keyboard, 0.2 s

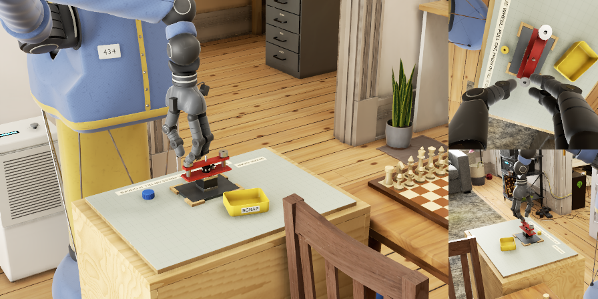R -104 760 1695, 0 100 -1, 76 0 -66, 23, tips 0 -24 177, 15 22 178, -15 22 178. Camera 894, -1 41 91, 100 1 0

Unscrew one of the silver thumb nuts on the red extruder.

> f10 x9 thumb 0 2 0 index 0 -3 0 middle 0 -3 0
